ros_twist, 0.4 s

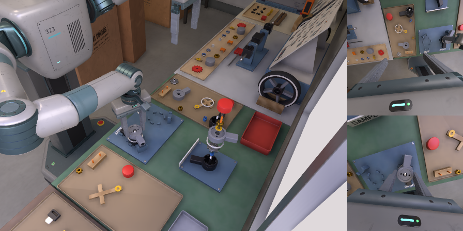R 499 -69 875, 0 0 -100, -42 -91 0, 57. L 498 257 1134, 0 0 -100, 0 -100 0, 128. Base. Camera 941 -518 1642, -35 58 -74, 83 55 4

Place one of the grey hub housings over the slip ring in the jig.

right_twist: {linear: {x: 0.001, y: 0.000, z: -0.016}, angular: {x: 0.00, y: 0.00, z: 0.00}}
right_gripper: {position: 0.047}
left_twist: {linear: {x: 0.000, y: 0.000, z: 0.000}, angular: {x: 0.00, y: 0.00, z: 0.00}}
left_gripper: {position: 0.128}
cmd_vel: {linear: {x: 0.000, y: 0.000}, angular: {z: 0.000}}
